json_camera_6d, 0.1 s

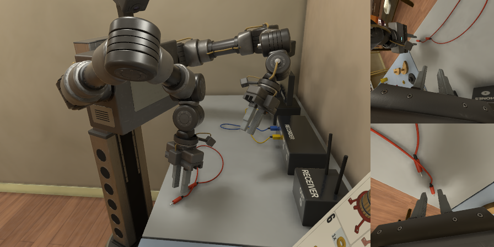R -15 181 798, -12 96 24, 67 26 -69, 27. L 190 15 833, -44 90 1, 72 35 60, 27. Base. Camera 1391, -7 -91 -41
{"right": {"position": [-0.015, 0.181, 0.798], "rotation": [0.731, -0.079, 0.678, 0.672, 0.261, -0.693], "gripper": 0.027}, "left": {"position": [0.190, 0.015, 0.833], "rotation": [-0.537, -0.270, 0.799, 0.721, 0.345, 0.601], "gripper": 0.027}, "base": [0.000, 0.000, 0.000]}

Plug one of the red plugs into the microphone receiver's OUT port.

{"right": {"position": [-0.019, 0.201, 0.803], "rotation": [0.736, -0.077, 0.673, 0.666, 0.264, -0.698], "gripper": 0.027}, "left": {"position": [0.190, 0.016, 0.832], "rotation": [-0.537, -0.271, 0.799, 0.721, 0.345, 0.602], "gripper": 0.027}, "base": [0.000, 0.000, 0.000]}
